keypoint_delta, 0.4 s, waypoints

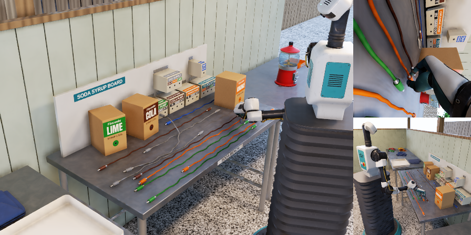R 412 1035 2117, 41 74 53, -78 -2 63, 3, tips 14 34 124, 16 59 126, 7 45 63, -10 43 56, -22 42 51. Base. Camera 1053, 0 44 90, 100 -1 0

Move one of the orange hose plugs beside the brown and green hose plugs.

R500500500504500497496500504t500495500i499505500m500500500r500500500l500500500 B500500500
